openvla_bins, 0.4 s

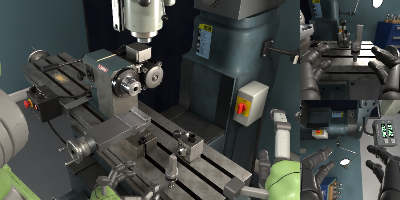R 214 64 477, 22 -54 81, 0 -83 -55, 70, tips 19 -43 147, 18 43 147, -18 43 147, -18 -43 147. L -19 216 781, 76 -30 58, 65 42 -63, 86, tips 19 51 146, 18 -51 146, -18 -50 147, -18 50 147. Camera 685, -1 -83 -55

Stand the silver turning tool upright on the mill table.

128 128 128 128 128 128 141 128 128 128 128 128 128 128 128 128 128 128 128 128 128 128 128 128 128 173 128 128 128 128 128 128 128 128 128 128 128 128
